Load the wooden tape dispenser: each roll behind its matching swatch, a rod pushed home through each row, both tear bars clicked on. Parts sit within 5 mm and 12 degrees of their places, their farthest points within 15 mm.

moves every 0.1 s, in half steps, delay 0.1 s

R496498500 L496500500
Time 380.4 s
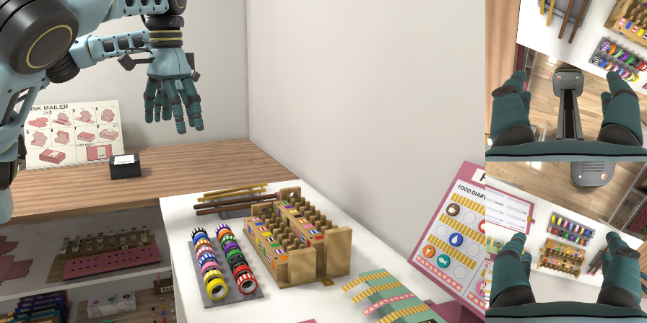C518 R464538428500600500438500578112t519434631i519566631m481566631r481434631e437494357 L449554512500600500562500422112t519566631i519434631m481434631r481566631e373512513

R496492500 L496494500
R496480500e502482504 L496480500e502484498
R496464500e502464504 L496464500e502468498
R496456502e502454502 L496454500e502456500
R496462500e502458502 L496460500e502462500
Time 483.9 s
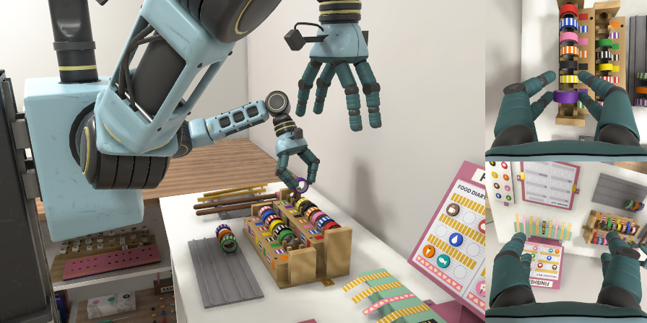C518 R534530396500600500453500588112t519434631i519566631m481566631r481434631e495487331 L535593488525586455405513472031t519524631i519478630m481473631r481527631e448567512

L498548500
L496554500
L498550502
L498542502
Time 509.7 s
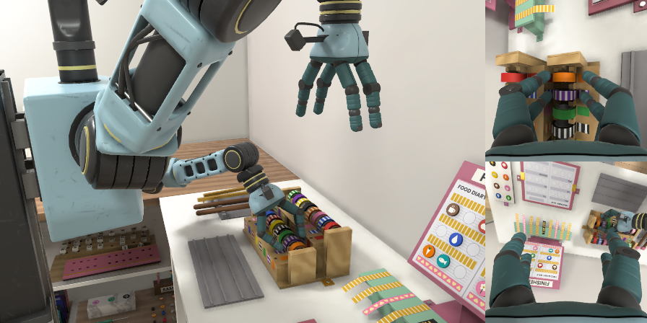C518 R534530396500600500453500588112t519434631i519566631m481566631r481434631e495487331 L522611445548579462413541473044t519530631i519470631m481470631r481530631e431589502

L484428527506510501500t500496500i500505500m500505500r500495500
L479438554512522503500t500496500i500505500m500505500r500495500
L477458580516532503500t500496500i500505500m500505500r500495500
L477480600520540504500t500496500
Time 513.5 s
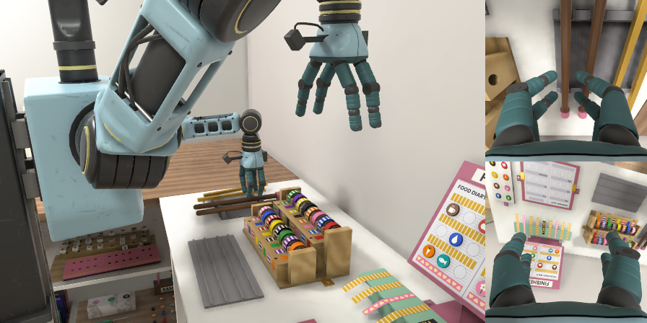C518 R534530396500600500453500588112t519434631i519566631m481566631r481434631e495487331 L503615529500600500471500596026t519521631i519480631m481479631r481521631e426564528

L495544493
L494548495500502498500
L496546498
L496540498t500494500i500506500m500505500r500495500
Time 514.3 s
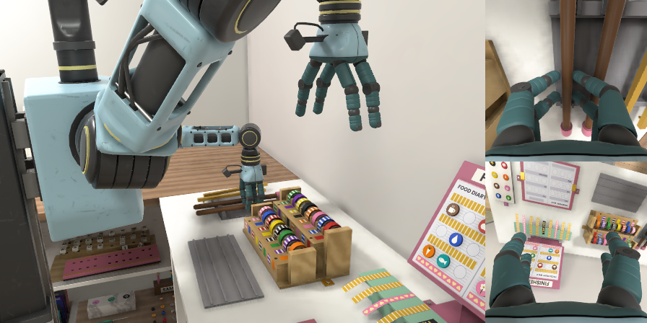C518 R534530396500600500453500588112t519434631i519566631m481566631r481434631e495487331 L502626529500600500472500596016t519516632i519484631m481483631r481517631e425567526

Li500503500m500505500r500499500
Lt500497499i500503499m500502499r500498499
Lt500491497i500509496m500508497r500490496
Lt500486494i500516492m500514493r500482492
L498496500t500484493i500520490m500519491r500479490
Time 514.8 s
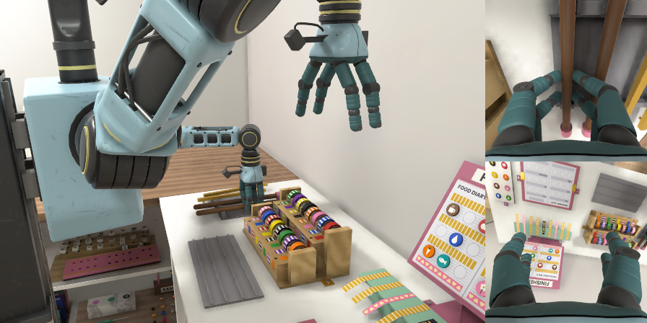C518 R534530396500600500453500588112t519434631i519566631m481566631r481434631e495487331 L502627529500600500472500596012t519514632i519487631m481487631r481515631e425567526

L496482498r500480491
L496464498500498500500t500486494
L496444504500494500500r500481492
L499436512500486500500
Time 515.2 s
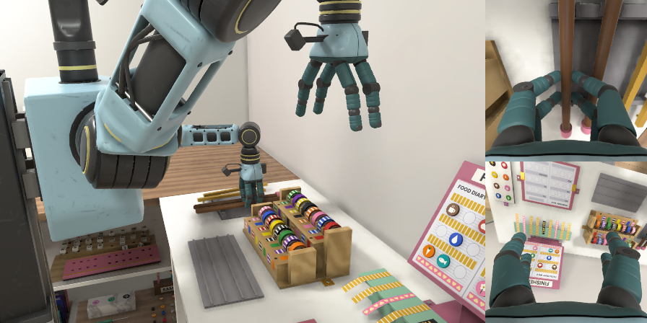C518 R534530396500600500453500588112t519434631i519566631m481566631r481434631e495487331 L502624529501600500471500596010t519513631i519487631m481487631r481514631e425567526

L502446520498474498500
L506460527498462496500
L507476531496456496500
L509484533497452494500
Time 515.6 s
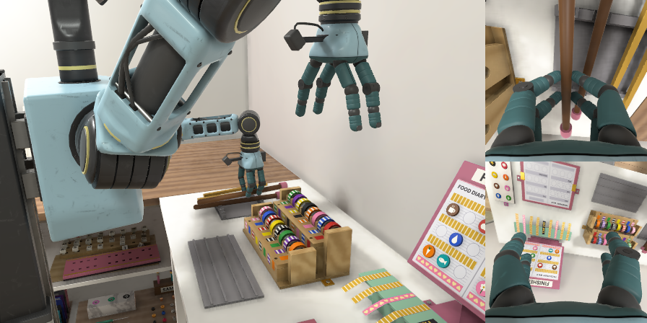C518 R534530396500600500453500588112t519434631i519566631m481566631r481434631e495487331 L503616532502600499458501591010t519513631i519487631m481487631r481514631e425564528

L511488535497452494500
L511490535499450494500
L513490535499450494500
L513490535498450496500
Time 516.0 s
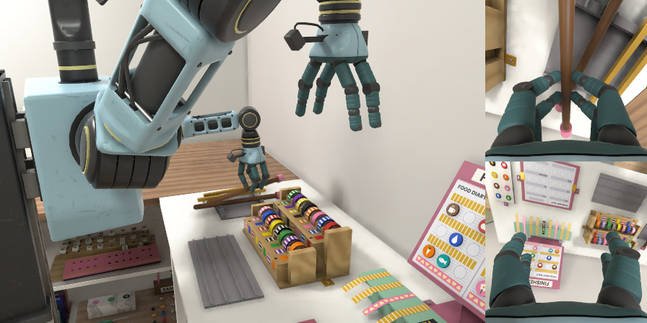C518 R534530396500600500453500588112t519434631i519566631m481566631r481434631e495487331 L504614537505600498436505577010t519513631i519487631m481487631r481514631e426564528

L515490533497450494500
L515490533497452494500
L515490529499452494500
L516490527498450496500e516490497
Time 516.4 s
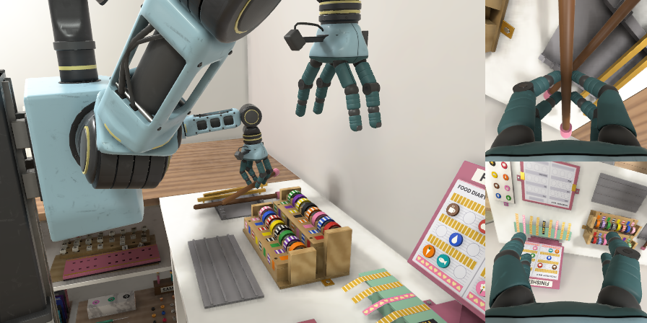C518 R534530396500600500453500588112t519434631i519566631m481566631r481434631e495487331 L507613543508600498418508557010t519513631i519487631m481487631r481514631e427564527

L514490523498450496500
L514490521499450494500
L514490519499450494500
L514492519497452494500
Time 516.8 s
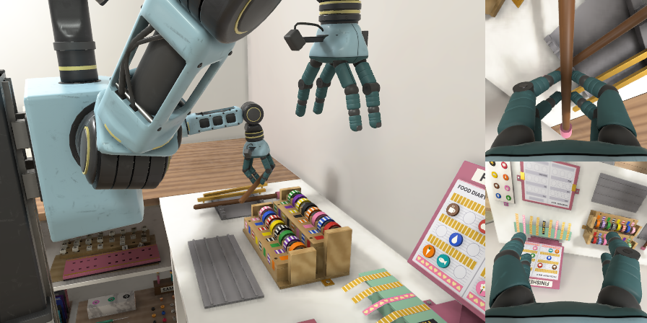C518 R534530396500600500453500588112t519434631i519566631m481566631r481434631e495487331 L510612547511599500406511533010t519513631i519487631m481487631r481514631e430562527

L515492517497452494500
L515492517497452494500
L517490518499450494500
L517490516499450494500
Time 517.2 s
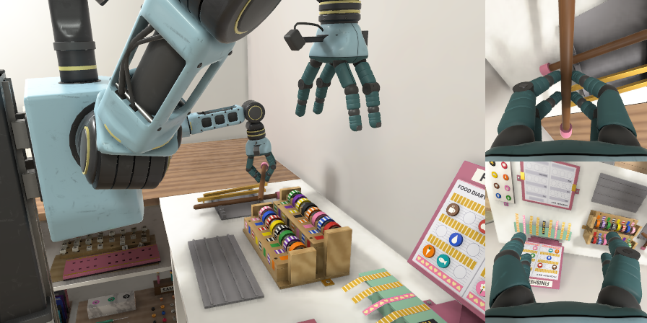C518 R534530396500600500453500588112t519434631i519566631m481566631r481434631e495487331 L513611550514599501401514507010t519513631i519487631m481487631r481514631e432562526

L517490516499452494500
L515490513498456496500
L511492511498464496500
L507494507498474496500
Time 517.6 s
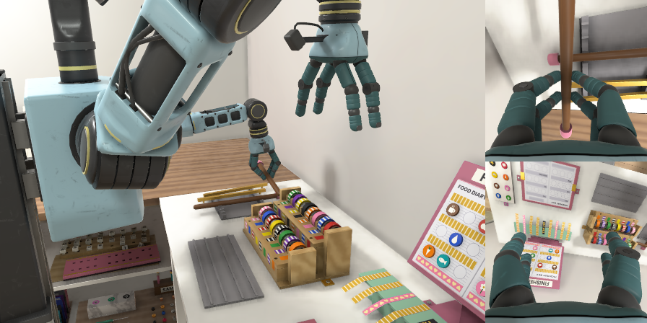C518 R534530396500600500453500588112t519434631i519566631m481566631r481434631e495487331 L515609553516599504403516481010t519513631i519487631m481487631r481514631e434562525

L504496504500484498500
hold
hold
hold
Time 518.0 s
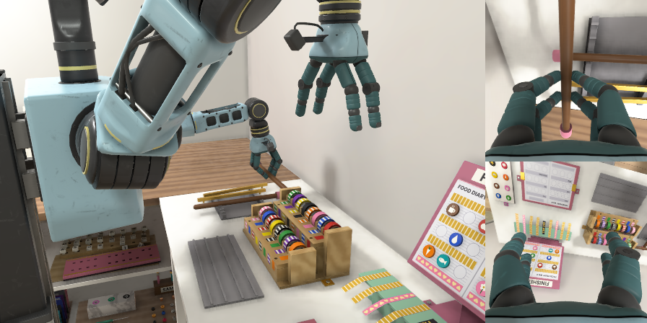C518 R534530396500600500453500588112t519434631i519566631m481566631r481434631e495487331 L516609553516599505406517472010t519513631i519487631m481487631r481514631e435561524

L498498498
hold
Lt500485494i500523488m500521489r500479490
L499498494t500484493i500525487m500523488r500477489
L501496490
L501496486498502498500
L501498484
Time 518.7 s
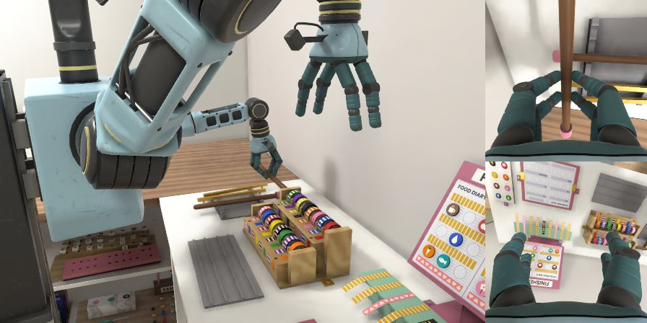C518 R534530396500600500453500588112t519434631i519566631m481566631r481434631e495487331 L517609553516599505406517472010t519513631i519487631m481487631r481513631e435562524

L501498484
L502498482500500500500
L504498482
L504498482
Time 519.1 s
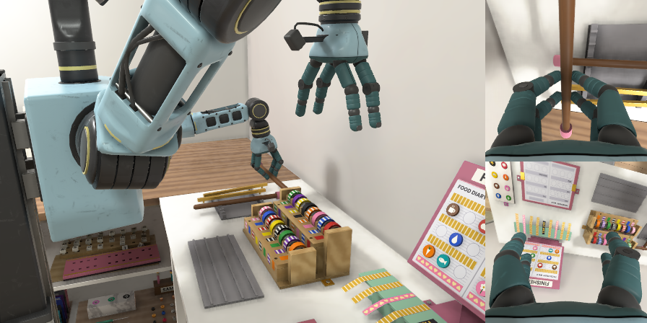C518 R534530396500600500453500588112t519434631i519566631m481566631r481434631e495487331 L517609551517598505406518473010t519513631i519487631m481487631r481513631e435562524

L501500484
L501498486
L501498488
hold
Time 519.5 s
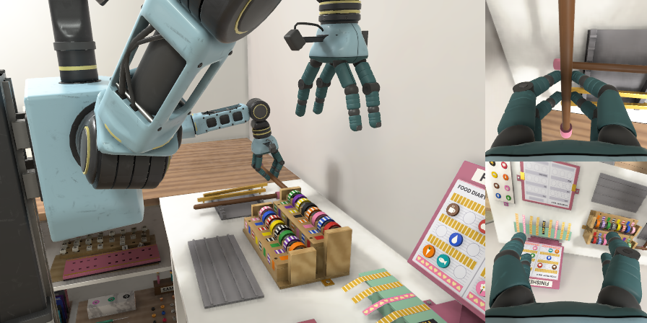C518 R534530396500600500453500588112t519434631i519566631m481566631r481434631e495487331 L518609549517598505406518472010t519513631i519487631m481487631r481514631e435563524

hold
hold
L506498472
L512498451
L521496424
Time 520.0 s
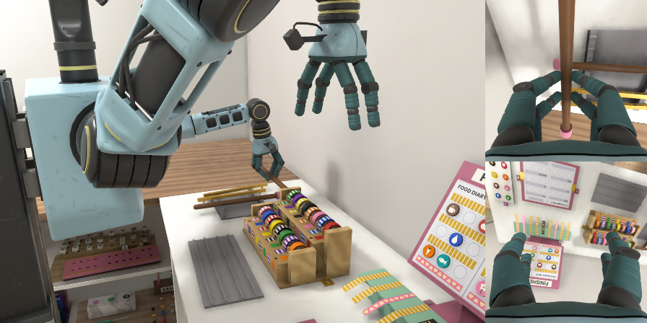C518 R534530397500600500453500588112t519434631i519566631m481566631r481434631e495487331 L518609548517598505406517472010t518513631i519487631m481487631r481514631e435563524

L529496398
L535494381
L537494373
L537494371e531510473
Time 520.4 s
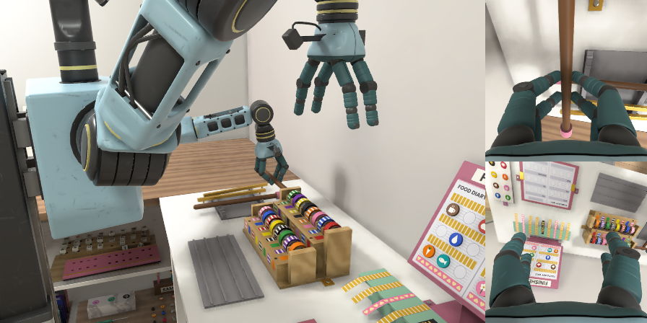C518 R534530397500600500453500588112t519434631i519566631m481566631r481434631e495488331 L521609538517598506406518471010t518513631i519487631m481487631r481514631e436565522

L537496375
L532496388
L526496406
L518494429
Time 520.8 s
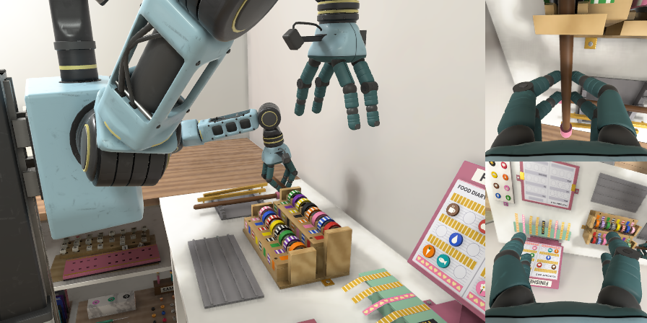C518 R534530397500600500453500588112t519434631i519566631m481566631r481434631e495487330 L525609523516598506406517471010t518513631i519487631m481487631r481513631e440566518

L512496451
hold
hold
hold
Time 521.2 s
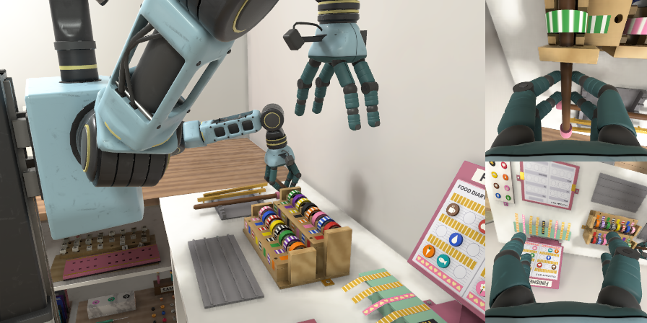C518 R534530397500600500453500588112t519434631i519566631m481566631r481434631e495487330 L527609518517598506406517472010t518513631i519487631m481487631r481513631e442567516

hold
Lt500487495i500519491m500517492r500482492
L504494478t500496499i500507498m500506498r500494498
Lt500501500i500499500m500499500r500501500
L504490478t500503500i500497500m500497500r500503500
L501478490t500505500i500495500m500495500r500505500
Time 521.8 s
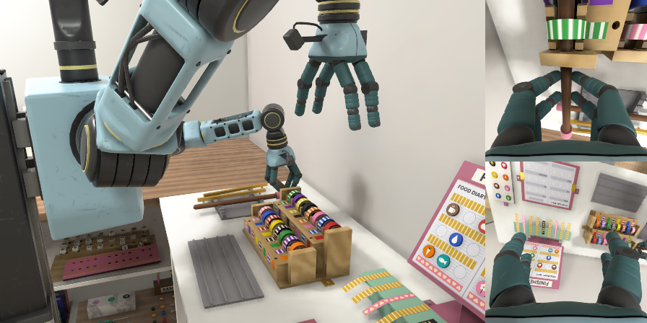C518 R534530396500600500453500588112t519434631i519566631m481566631r481434631e495487330 L528608516517598505406518472013t518515631i519485632m481486631r481515631e443567516

L497464506t501505500i500494500m500494500r500505500
L489456539497500506500i500495500
L480458572495500514500i500498500r500502500
L471468606494500522500m500499500
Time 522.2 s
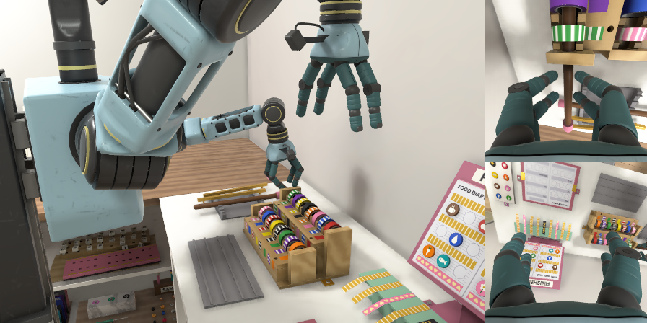C518 R534530396500600500453500588112t519434631i519566631m481566631r481434631e495487331 L527603518516599504405516473024t519520631i519480632m481480631r481520631e443566517

L465482623492500527500t500494500i500506500m500505500r500494500
L460492633494498524500
L458496637495498516500i500506500m500505500
L456498635t500494500i500506500m500505500r500494500
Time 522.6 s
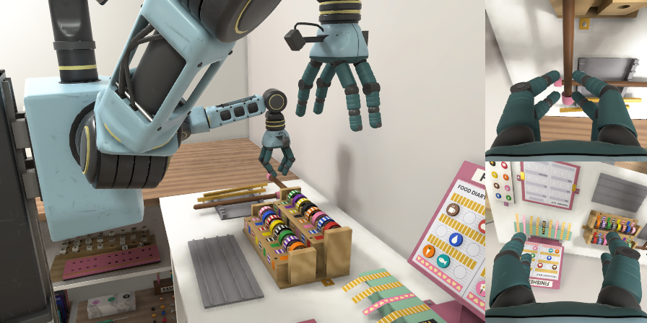C518 R534530396500600500453500588112t519434631i519566631m481566631r481434631e495487331 L522601537503600500404503472015t519515631i519484632m481484631r481516631e446558518

L459498627t500494500i500506500m500505500r500494500
L465498603t500494500i500506500m500505500r500494500
L473498576t500494500i500506500m500505500r500494500
L482498545t500495500i500506500m500505500r500494500
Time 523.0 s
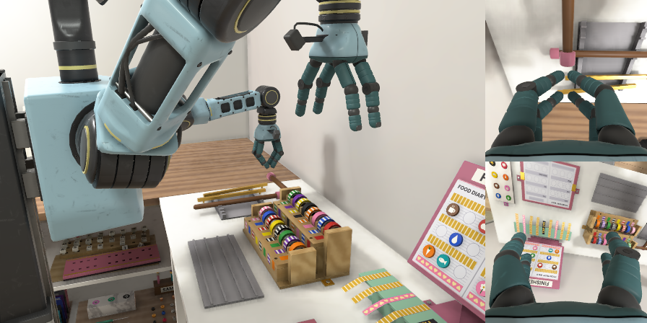C518 R534530396500600500453500588112t519434631i519566631m481566631r481434631e495487331 L516601556501600498404500471002t519509631i519490632m481489631r481510631e448551520

L490500523m500505500r500495500
Lm500505500
Lt500495498i500508497m500505498r500494498
Li500507497
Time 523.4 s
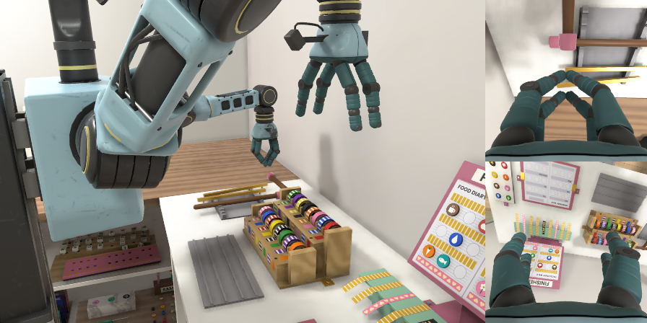C518 R534530396500600500453500588112t519434631i519566631m481566631r481434631e495487331 L515601560501600499404500471000t519506632i519493632m481493632r481506632e449548519

Lr500495498
Lr500495498
hold
hold
Lt500496498i500506497
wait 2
L497516494502500502500m500505498r500495497
L497532490
L500544482t500497498i500506497
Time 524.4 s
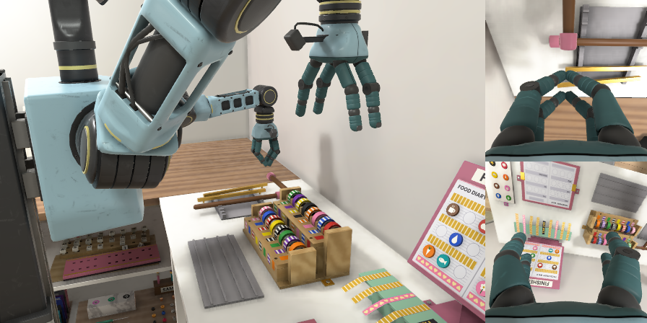C518 R534530396500600500453500588112t519434631i519566631m481566631r481434631e495487331 L515601560501600500404500471000t519506631i519493632m481493631r481505632e450548519

L502544474
L505532468500502500500
L505518466
L505506468
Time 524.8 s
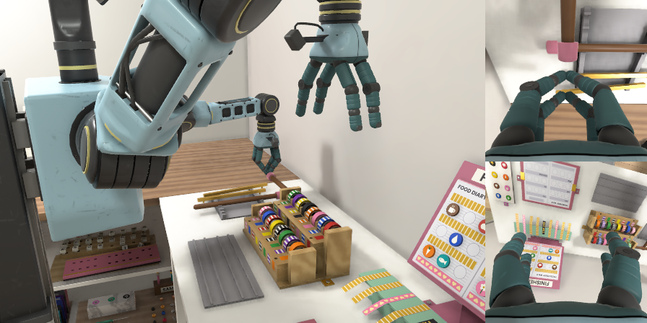C518 R534530396500600500453500588112t519434631i519566631m481566631r481434631e495487331 L516608557499600500404500471000t519506631i519494632m481493631r481505631e449552518

L505500470t500497499m500504498
L504498472i500505498
L504498472t500492496i500512493m500511494r500488494
Lt500486493i500521488m500520489r500480489
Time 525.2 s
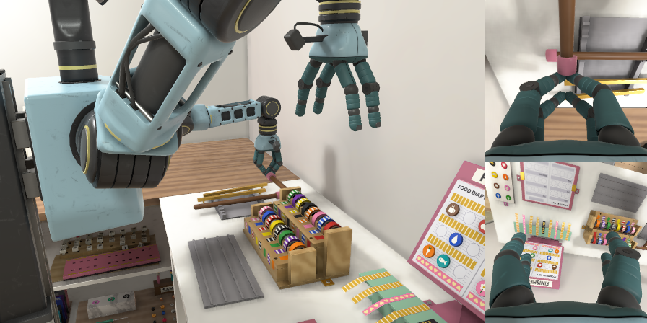C518 R534530397500600500453500588112t519434631i519566631m481566631r481434631e495487331 L516609554499600501404500472000t518506631i519494631m481493631r481505631e448554518

Lt500484491i500524485m500523487r500477486
L506494476
Li500525485
Lt501485492
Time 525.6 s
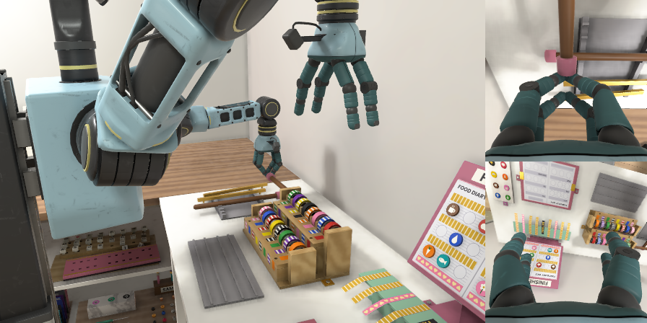C518 R534530397500600500453500588112t519434631i519566631m481566631r481434631e495487331 L516609553499600501404499471000t518505630i519494631m481494630r481504631e447555519

hold
Lt501484492r500477486
L506494474
L509494469
